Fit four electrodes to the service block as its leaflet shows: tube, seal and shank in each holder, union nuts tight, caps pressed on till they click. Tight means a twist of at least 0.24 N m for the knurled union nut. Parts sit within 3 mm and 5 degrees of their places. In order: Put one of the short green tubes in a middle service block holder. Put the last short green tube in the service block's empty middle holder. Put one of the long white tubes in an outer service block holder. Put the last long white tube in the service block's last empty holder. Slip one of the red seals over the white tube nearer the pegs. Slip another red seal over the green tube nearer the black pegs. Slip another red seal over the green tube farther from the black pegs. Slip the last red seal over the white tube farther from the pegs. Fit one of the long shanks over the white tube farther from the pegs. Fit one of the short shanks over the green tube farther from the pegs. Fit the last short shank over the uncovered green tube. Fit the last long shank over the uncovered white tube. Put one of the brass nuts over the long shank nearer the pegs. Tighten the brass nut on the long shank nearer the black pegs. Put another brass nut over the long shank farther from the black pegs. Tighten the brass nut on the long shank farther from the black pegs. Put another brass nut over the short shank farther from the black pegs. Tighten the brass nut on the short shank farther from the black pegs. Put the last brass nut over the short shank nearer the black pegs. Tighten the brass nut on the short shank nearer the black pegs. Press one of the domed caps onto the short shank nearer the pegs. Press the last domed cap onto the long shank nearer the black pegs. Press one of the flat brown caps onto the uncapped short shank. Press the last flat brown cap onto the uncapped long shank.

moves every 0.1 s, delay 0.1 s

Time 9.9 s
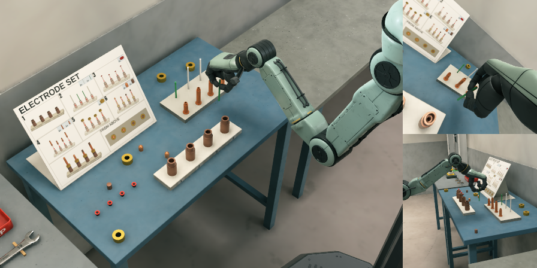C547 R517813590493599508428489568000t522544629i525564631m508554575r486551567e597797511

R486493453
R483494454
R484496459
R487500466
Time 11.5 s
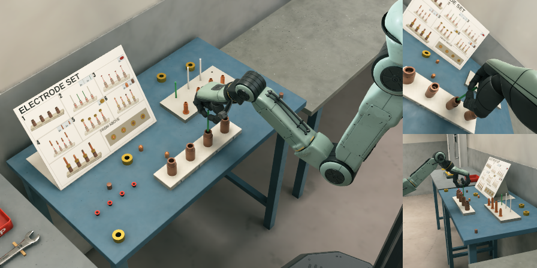C547 R507814557493599509427489568000t523544629i525564631m508553581r486550571e602800498

R500520499m500500499r500500499
R500522500t501503499
R500520500
R500516500i501497498m500501499
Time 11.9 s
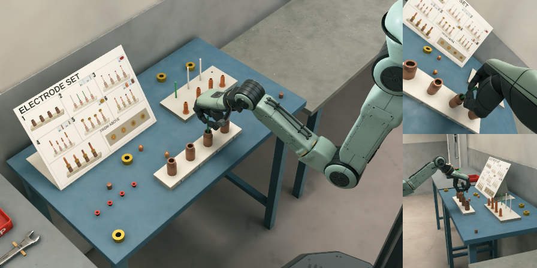C547 R507821557494599510427489568000t523544629i525564631m508553580r486550571e605801496

R500510500t501504498
R500505500i500496498r500501499
Rm500500499
hold
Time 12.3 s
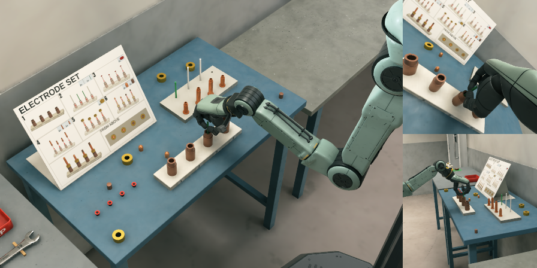C547 R507826557493599510427489568000t523544629i525564630m508554579r486550571e607801495

Rt500503499i500498499
Rt500502499m500500501r500499501
Rt500501500i500499500
Rt501500500i500500499m500501500r500501500
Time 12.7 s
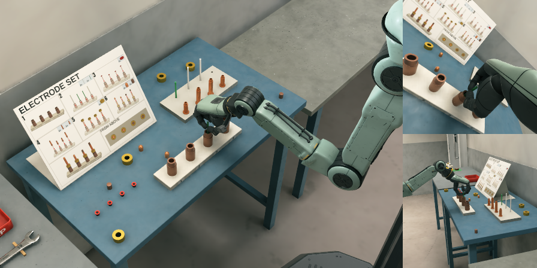C547 R507826557493599510427489568000t522544629i525564631m508553578r486551570e607801495

Rt500499500i500501500m500500499r500501499
Rt500499500
Rt500499500i500501500
Rt500497500i499503500
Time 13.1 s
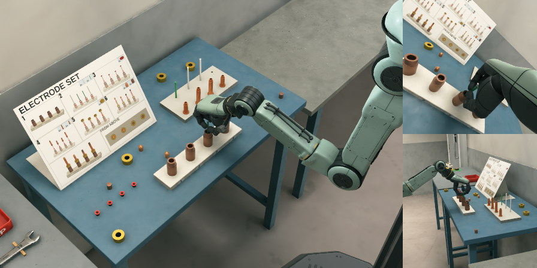C547 R507826557493599510427489568000t522542629i525565631m508554578r486551570e607801495

Rt500494500i499507500m500500502r500499502
Rt500493500i499509500m500501504r500498505
Rt500496500i499507500m500500507r500498507
Rt500499500m500500507r500499506
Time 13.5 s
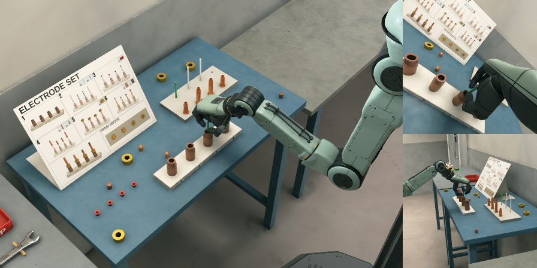C547 R507827557493599510427489568008t522536629i524573631m508554581r486549574e607801495

Rt500501500m500499506r500499504
R500499500m500500503
R500493500t500501500m500500502r500500502
R500484500t500499500i500501500m500499502
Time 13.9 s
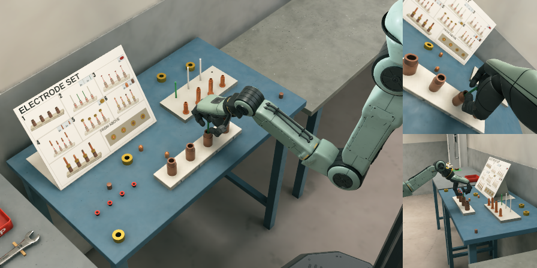C547 R507826557493599510427489568009t522537629i524576631m508553588r486548579e607801495

R499477501
R499474503i500501500
R495477512
R489484522
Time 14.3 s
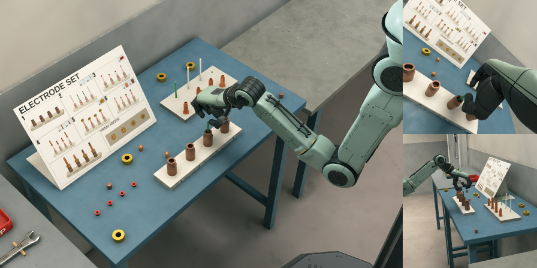C547 R506816558493599510427488568009t522536629i524577631m508552590r486549580e604801497

R484491532
R480496540
R478499545499500500500
R477502547
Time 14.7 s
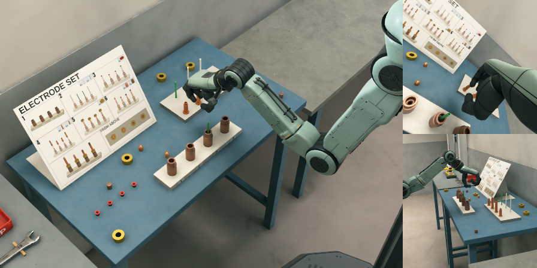C547 R499812573494599509427489568010t522536629i523577631m508552590r486549580e592797506

R477503548
R477504548500500501500
R477506548
R477507547500500501500
